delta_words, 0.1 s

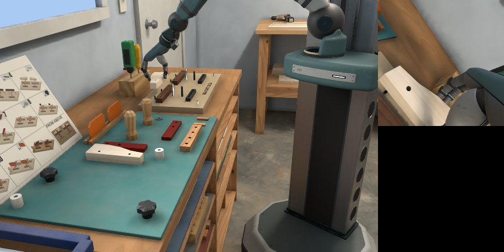R -143 388 1439, 8 99 15, -99 6 14, 47, tips 15 15 124, 24 76 126, 7 78 125. Base. Camera 1284, -1 39 92, 100 3 0

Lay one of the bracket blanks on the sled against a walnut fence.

R left 5 down 19 near 13 tipaway 0 close 15t502528494i499486497m500486496 B500500500
